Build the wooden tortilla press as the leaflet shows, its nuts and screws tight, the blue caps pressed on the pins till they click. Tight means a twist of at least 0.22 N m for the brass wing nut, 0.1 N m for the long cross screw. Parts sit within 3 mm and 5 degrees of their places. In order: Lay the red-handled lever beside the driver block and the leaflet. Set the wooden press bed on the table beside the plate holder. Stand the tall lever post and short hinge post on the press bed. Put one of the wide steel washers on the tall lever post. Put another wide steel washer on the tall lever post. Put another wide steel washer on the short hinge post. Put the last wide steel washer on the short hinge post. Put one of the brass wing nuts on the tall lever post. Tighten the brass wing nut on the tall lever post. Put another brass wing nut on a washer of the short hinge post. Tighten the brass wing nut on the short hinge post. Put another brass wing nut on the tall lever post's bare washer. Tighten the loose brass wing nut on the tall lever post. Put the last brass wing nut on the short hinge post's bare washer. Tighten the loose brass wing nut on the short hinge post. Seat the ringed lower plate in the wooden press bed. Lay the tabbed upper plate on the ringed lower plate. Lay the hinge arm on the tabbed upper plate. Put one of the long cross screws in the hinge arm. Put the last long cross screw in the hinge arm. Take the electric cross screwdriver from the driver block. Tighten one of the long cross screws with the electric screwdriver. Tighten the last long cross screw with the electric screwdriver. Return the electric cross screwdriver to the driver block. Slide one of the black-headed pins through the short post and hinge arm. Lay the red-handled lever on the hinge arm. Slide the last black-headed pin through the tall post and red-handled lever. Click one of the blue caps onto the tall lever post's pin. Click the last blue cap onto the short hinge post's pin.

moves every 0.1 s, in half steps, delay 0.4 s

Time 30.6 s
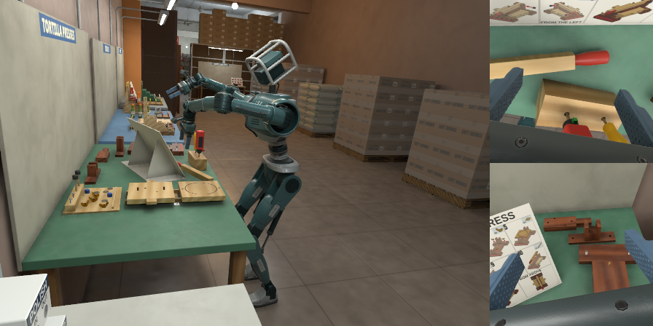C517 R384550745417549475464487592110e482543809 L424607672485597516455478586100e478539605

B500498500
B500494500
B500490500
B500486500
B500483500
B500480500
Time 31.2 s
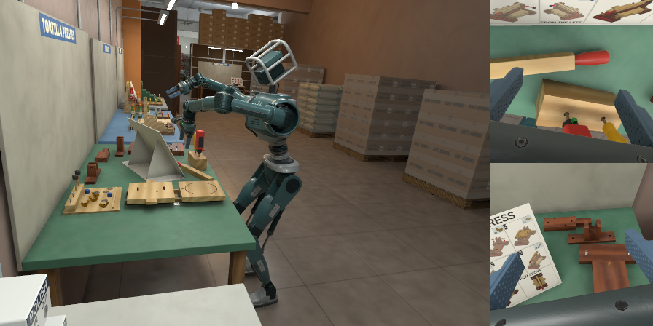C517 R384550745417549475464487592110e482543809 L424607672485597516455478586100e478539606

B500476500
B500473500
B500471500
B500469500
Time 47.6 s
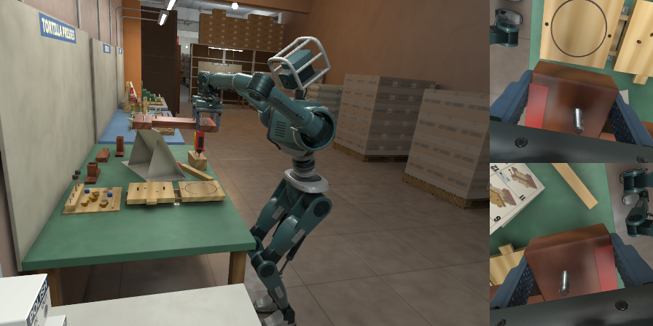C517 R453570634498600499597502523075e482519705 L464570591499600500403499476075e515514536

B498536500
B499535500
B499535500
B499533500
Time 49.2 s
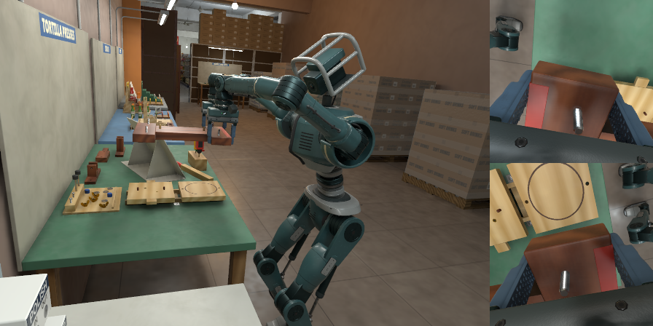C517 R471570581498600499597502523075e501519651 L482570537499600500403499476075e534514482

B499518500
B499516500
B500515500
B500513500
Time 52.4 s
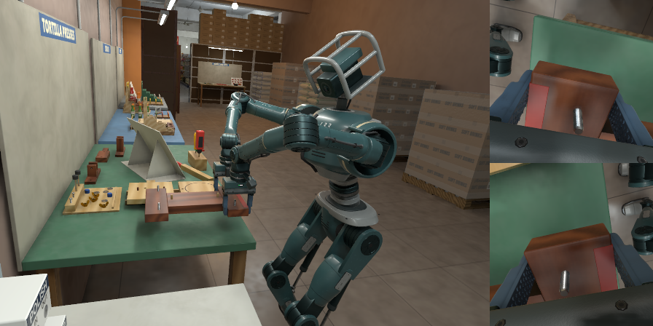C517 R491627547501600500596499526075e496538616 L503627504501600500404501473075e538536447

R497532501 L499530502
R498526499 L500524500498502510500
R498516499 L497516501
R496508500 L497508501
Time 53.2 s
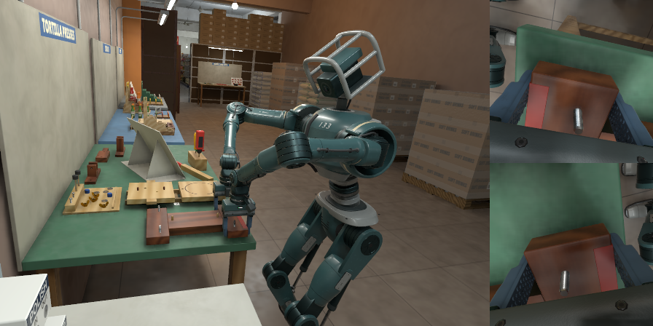C517 R491645546501600500596499527075e494550610 L504645503501600500404501473075e535548449

R498498499 L499496502
R498502499 L499502502
R498506499 L499506502
R500496500500500500500 L500496500499500506500
L500494500499502506500
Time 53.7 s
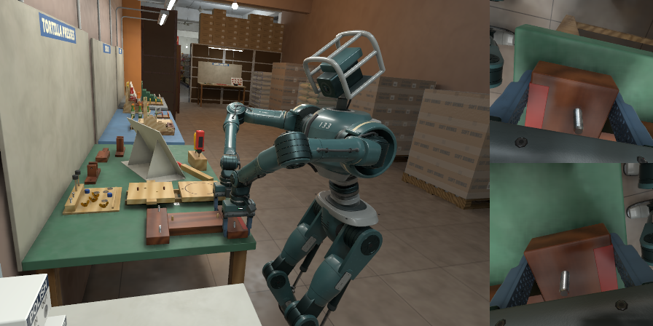C517 R491646546500600500596500527075e494550610 L504646503500600500404500473075e535548449

R500496500500502500500
hold
L499496502
L499496502
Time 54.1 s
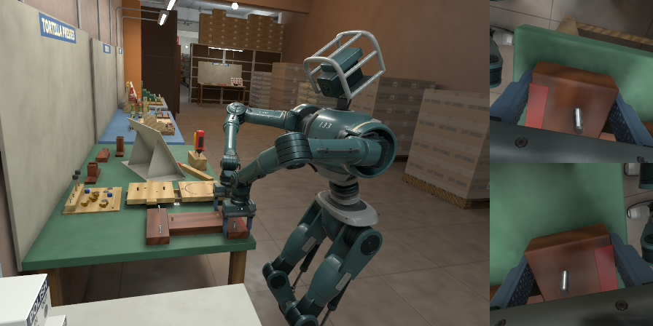C517 R491646546500600500596500527075e494550610 L504646503500600500404500473075e535549449

R500496500500500500500
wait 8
R500500500500500500516 L500500500500502500516
hold
hold
hold
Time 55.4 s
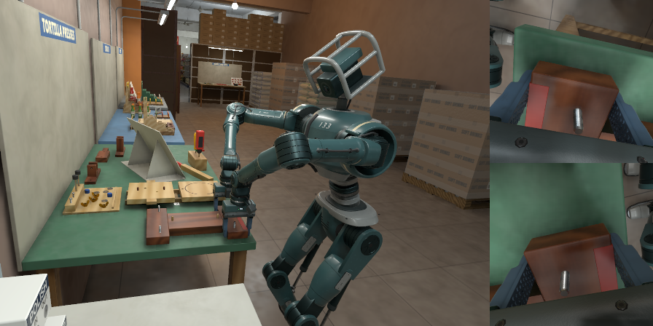C517 R491646546500600500596500527075e494550610 L504646503500600500404500473075e535549449

R502496501 L500496500
R500486500500502500500 L500486500
R498472499 L500472500
R500456500 L500456500
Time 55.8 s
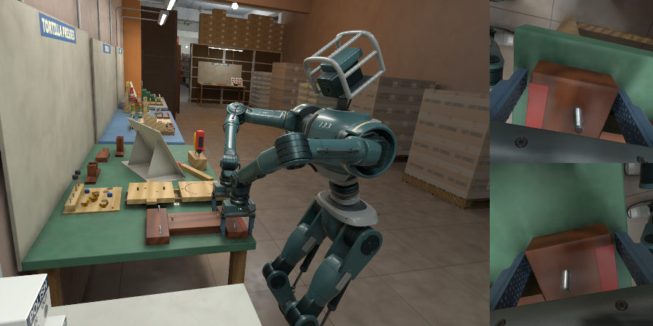C517 R491646546500600500596500527091e494550610 L504646503500600500404500474091e535549449

R501442503 L498442499
R499438502 L500438500
R500444500 L500444500
R500458500 L498458499
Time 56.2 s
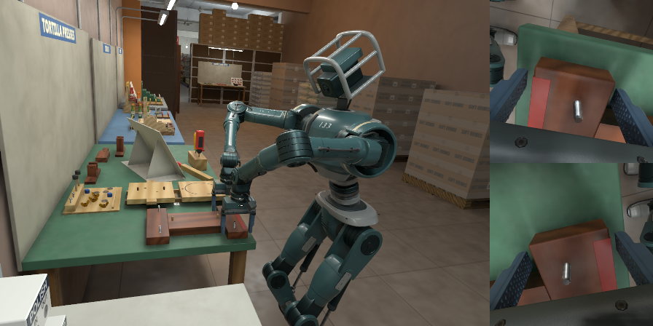C517 R491642546500600500597500526091e494549611 L504642503500600500403500474091e535547448

R500474500 L500474500
hold
R500498500 L500498500
hold
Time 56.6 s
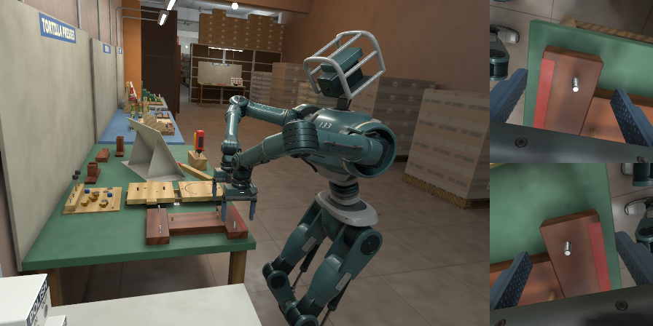C517 R491630546500600500597500526091e495542614 L503629503500600500403500474091e538540446

hold
R492496512500492500500 L500498485499502502495
R478490527500484500500 L503496464497502501500
R462480549500472500500e516486543 L507494437497504501500
R449474567500460500500 L511492415496504500500
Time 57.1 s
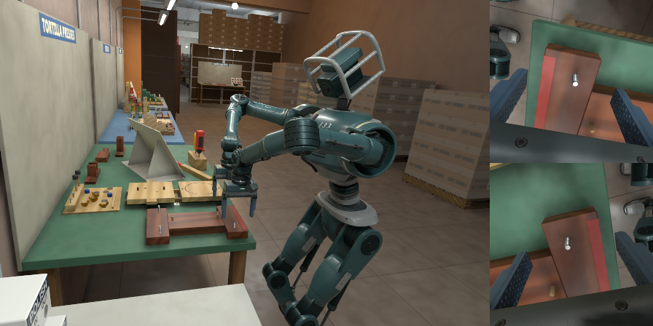C517 R491627546500600500597500526091e496541615 L503627503500600500403500474091e538538446

R442470577500452500500 L513492400496506500500e556484442
R437468583500450500500 L512490393495506502500
R434468584500448500500 L513490391495506502500
R434468584502448501500 L514490390496506500500
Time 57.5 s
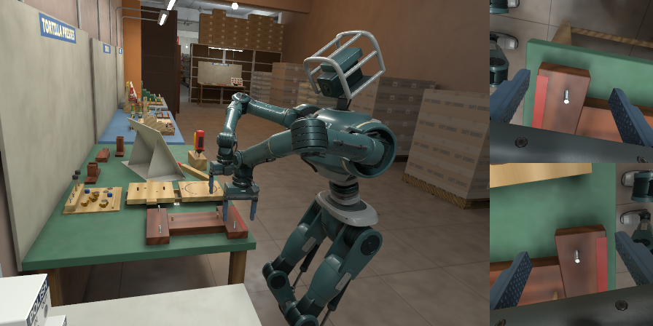C517 R485624554500600500591500541091e498539621 L504626493499600499403499476086e542537441

R434468584501448503500 L512490389496506500500e572518445
R434468584499448502500 L512490389493506501500e575522449
R439470580500450500500 L514492390493504501500e570524458
R444472573502454501500 L511490391495504502500e570524464
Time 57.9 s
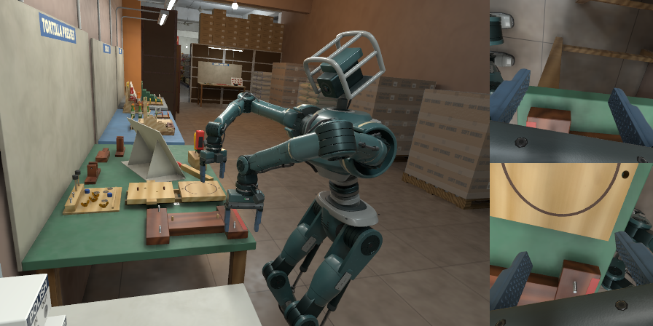C517 R472618572501600500570500571091e504539634 L508624471498600495402497480086e555535428

R457478555502466501500 L512492389493506501500
R472486536500478500500 L513492391493506501500
R485494517500488500500 L514490390493506501500
R495498506 L514490390496506500500
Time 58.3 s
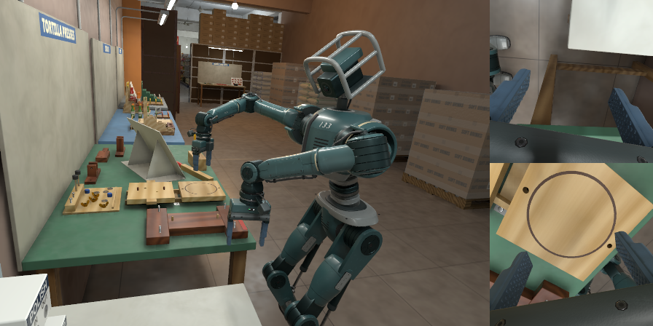C517 R458611589500600500540500592091e509540642 L510622447497600492401496484086e571539417

L513490391496506500500
L511490391493504501500
L511490391493504501500e526498497
L513490391493506501500
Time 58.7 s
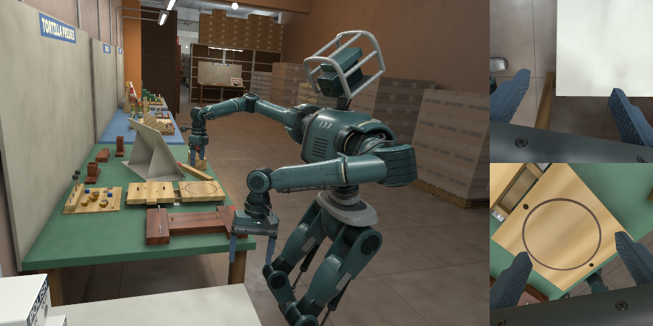C517 R453608596501600500526500597091e510540644 L514620424496599488401495489086e584543412

L512488389493506501500
L514490390494506499500
L512490389494506499500
L513492391495506502500
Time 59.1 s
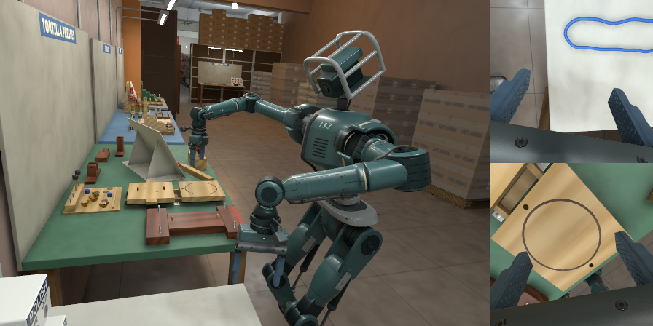C517 R453608596500600500526500597091e510540644 L516618400495599485400494493086e591544411

L510490399495506502500
L511492406494504499500
L508494426494504499500
L504496453
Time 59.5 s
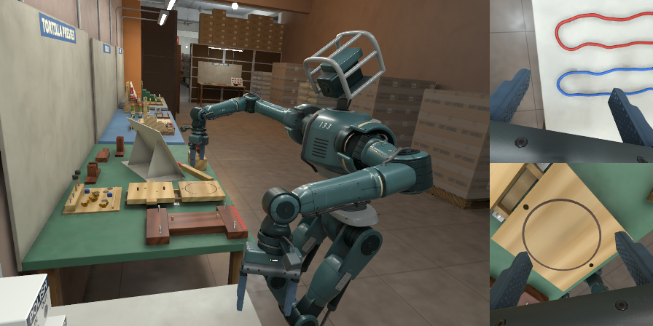C517 R453608596500600500526500597091e510540644 L519616376495598482400494498086e592546410

L501498478
L499498493
hold
hold
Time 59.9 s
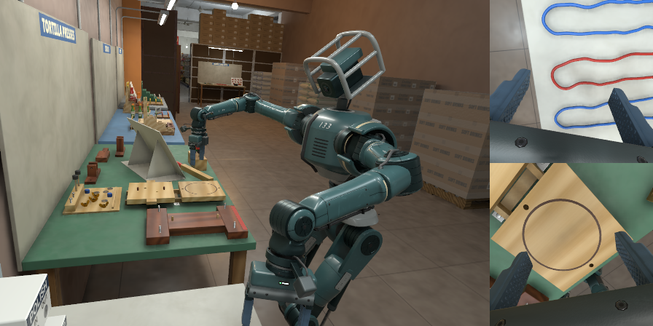C517 R453608596500600500526500596091e510540644 L522615359494598479400494501086e587547411

hold
B500498497
B501494493
B502489488
B503484483
B503479478
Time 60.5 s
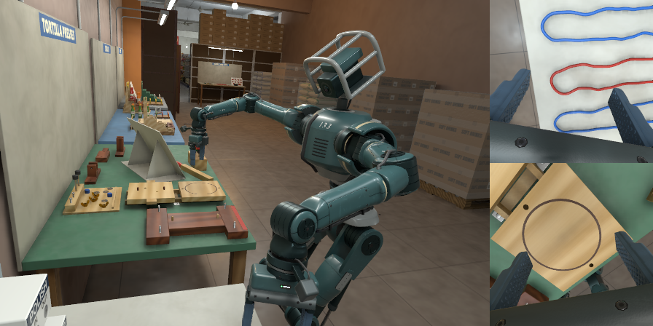C517 R453608596500600500526500596091e510540644 L522614357494597478400494502086e585548411

B503475474
B504472470
B504470466
B504467463
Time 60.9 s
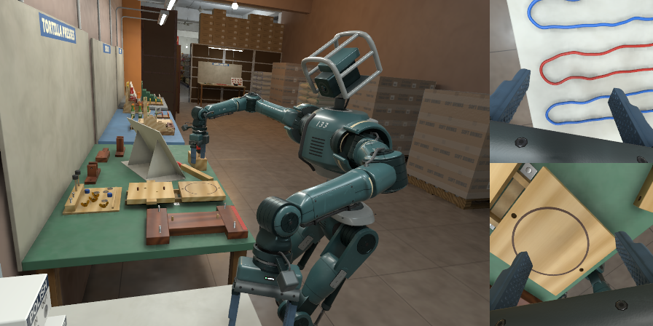C517 R453608605500600500529500596091e511540651 L514614363493597479400494505086e579548416

B505464461
B505463459
B505462458
B505462458
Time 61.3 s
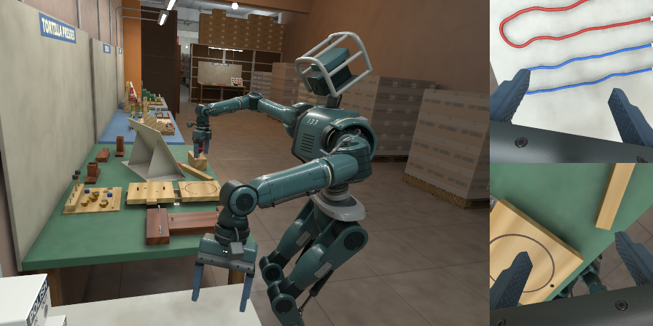C517 R454608628500600500538500593091e516540669 L493614382491597479401494514086e563548429

B505462459
B504463459
B504463460
B504466463
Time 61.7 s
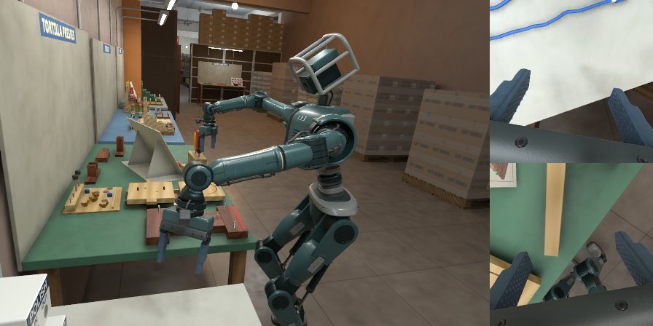C517 R459609659500600500549500587091e526540692 L468614411489597481403494525086e543548448

B505469466
B504472469
B504475472
B503479477
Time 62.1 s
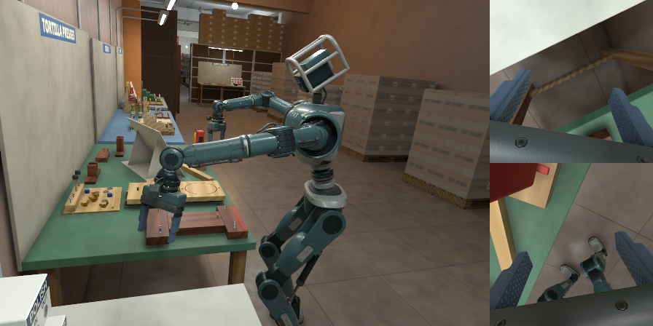C517 R468608691500600500559500581091e538540715 L447614443487597482407494537086e526548471

B503483481
B502487486
B501492491
B501496496
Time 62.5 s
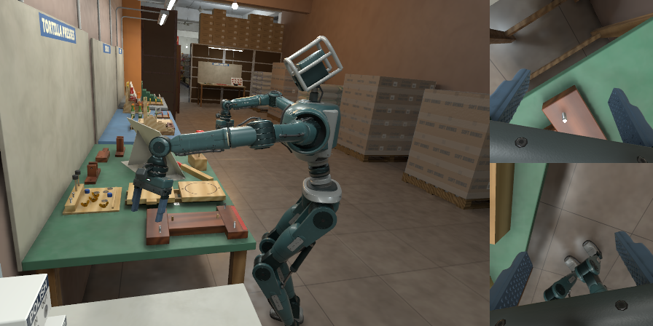C517 R477609714500600500566500575091e550540732 L433614469485597483411494546086e514548490

B505498494
B514496486
B526492475
B537487465
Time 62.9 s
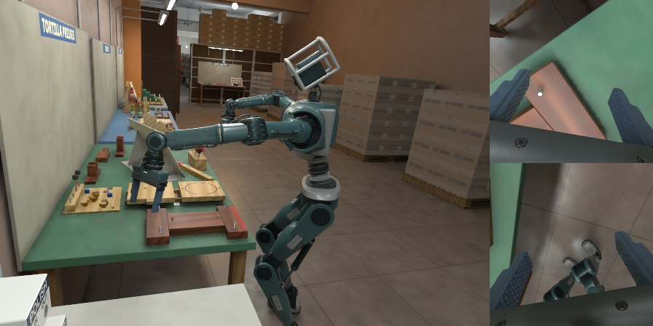C517 R482609725500600500570500572091e556540739 L427614482484597484413494550086e509547499

B546483455
B553480447
B558479442
B560478441
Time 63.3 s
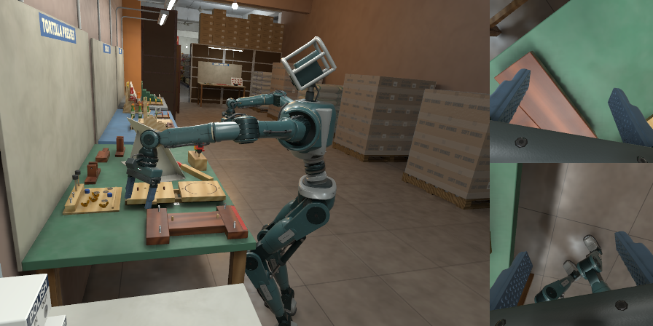C517 R482608731500600500572500569091e556540743 L417614491483597485415494553086e500548505

B562477439
B561477439
B558478442
B553480447
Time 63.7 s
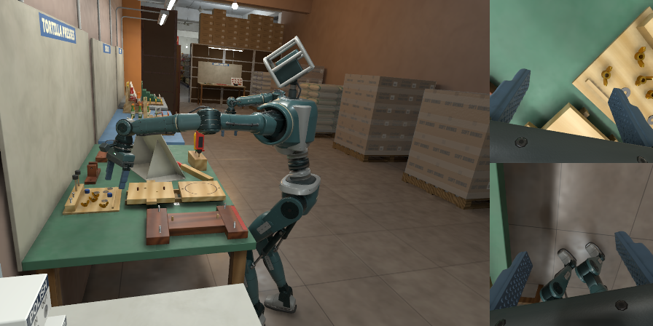C517 R482608759500600500582500557091e557540759 L382614531482597487424494565086e466548532

B545484455
B537487463
B527491473
B516495484
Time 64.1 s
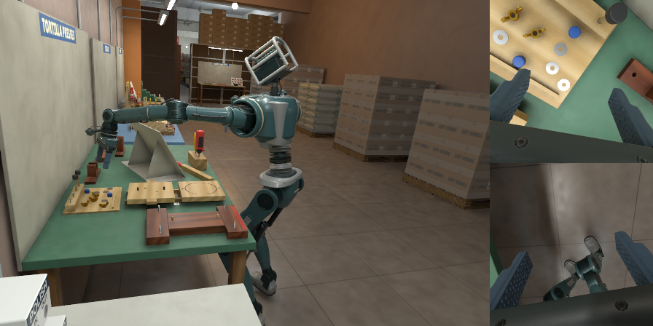C517 R488608791500600500591500542091e561540778 L348614585480597491437494578086e431548571

hold
hold
B500500500
E512500
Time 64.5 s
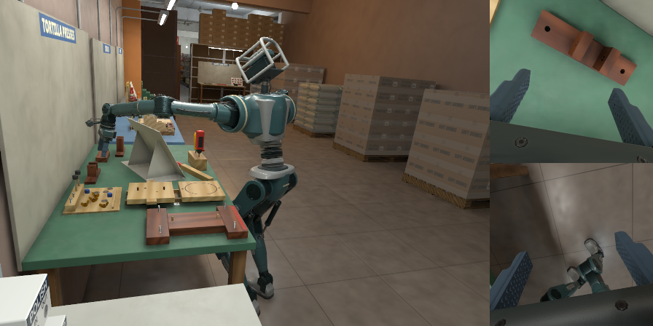C517 R494609811500600499595500531091e566540789 L332615622479597493446495584086e413548599

E539500
E573500
E601500
E613500
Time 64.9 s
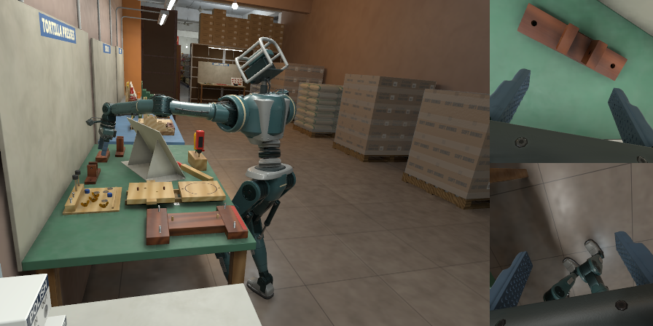C517 R495608812500600500595500530091e566540790 L331614625479597494447494585086e411548601

E606500
E580500
hold
hold
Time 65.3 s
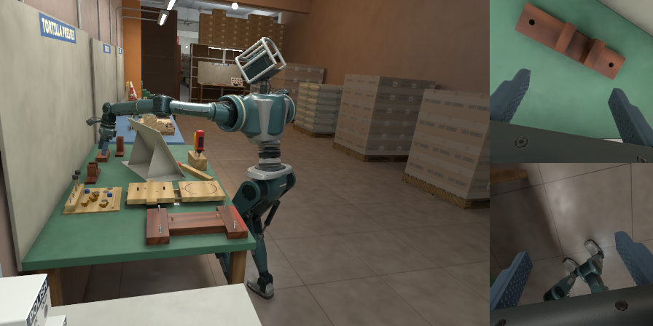C517 R495608812500600500595500530091e566540790 L331614626479597494448494585086e411547601

hold
hold
hold
hold
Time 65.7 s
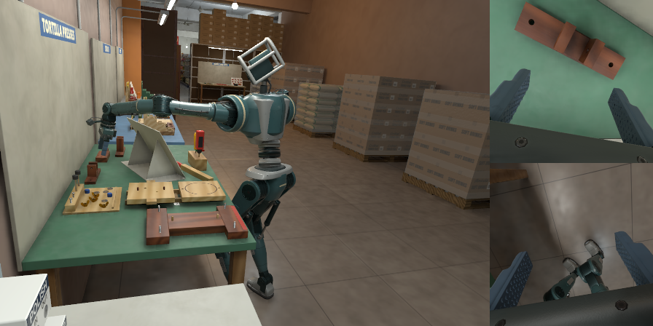C517 R495608812500600500595500530091e566540790 L331614626479597494448494585086e411547601

hold
L496508500496506506500
L488516497491514511500
L483526493487524517500
L479532492482530523500
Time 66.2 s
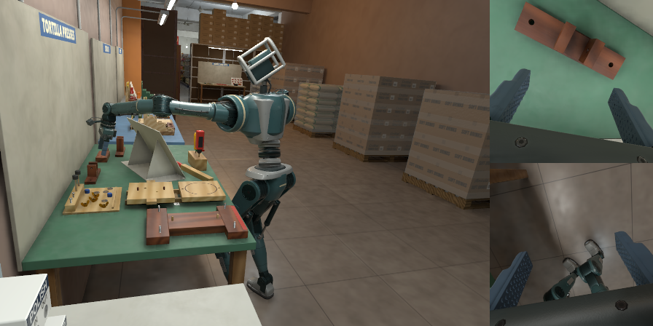C517 R495608812500600500595500530091e566540790 L331614626479597494448494585086e411548601

L480528494484526521500
L486520497489518515500
hold
L498502500
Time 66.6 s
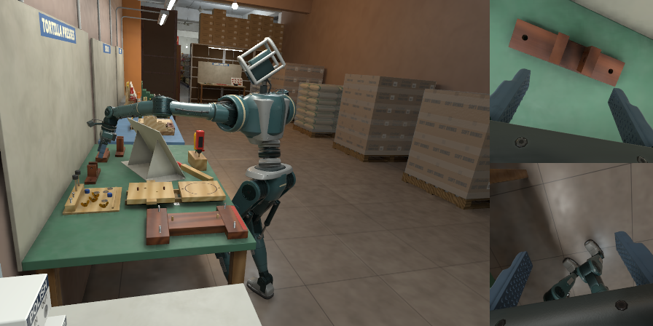C517 R495608812500600500595500530091e566540790 L328619625468594490459497591086e412548600

hold
L500500500500502500500
L500500500
hold
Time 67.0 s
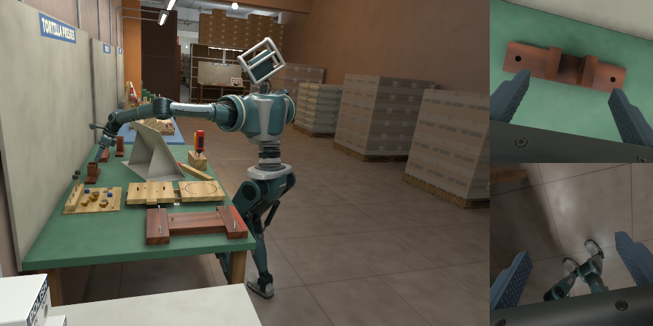C517 R495608812500600500595500530091e566540790 L326622624459590487470500595086e412550599

L498502500
L494512498
L488524495
L483538493500498502500
L477550492
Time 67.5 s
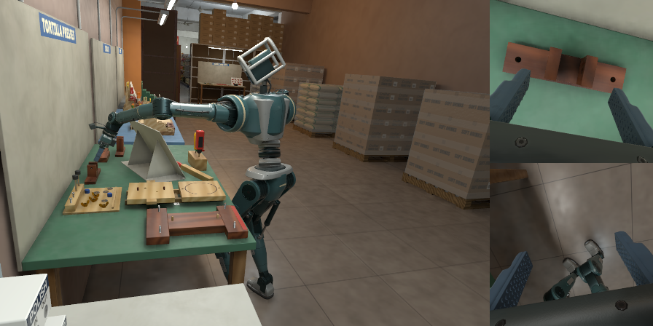C517 R495608812500600500595500530091e566540790 L326622624459590488471500596086e412550598

L477552492
L479544492
L484530495
L490520497
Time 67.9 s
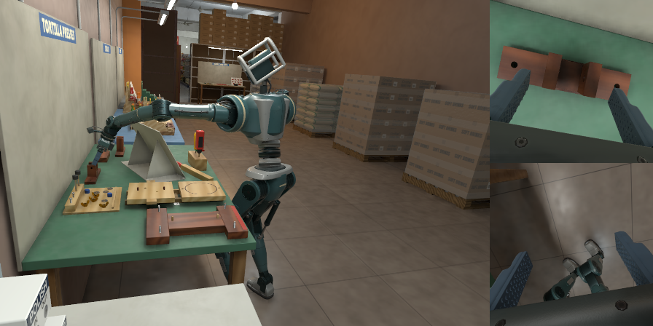C517 R495608812500600500595500530091e566540790 L323628623458590487470500595086e411552601

hold
hold
L500500500
L500500498500500500464
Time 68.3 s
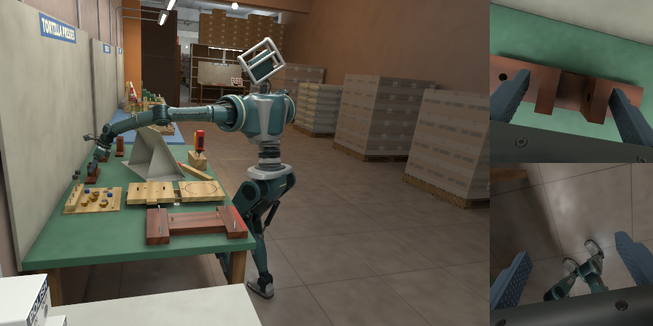C517 R495608812500600500595500530091e566540790 L319637621458590487470500595086e409559609

hold
hold
hold
hold
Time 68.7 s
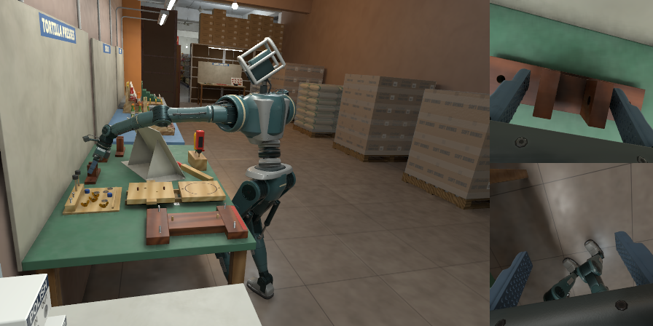C517 R495608812500600500595500530091e566540790 L318637621458590487470500595086e409560610

hold
hold
L500494500
L500484500
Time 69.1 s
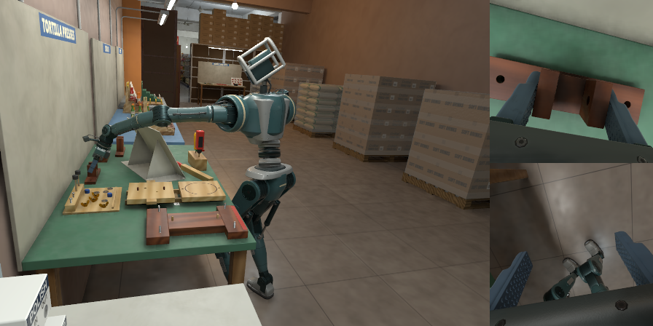C517 R495608812500600500595500530091e566540790 L318637621458590487470500595062e409560610

L500462500
L500446502
L500446500
L500458500
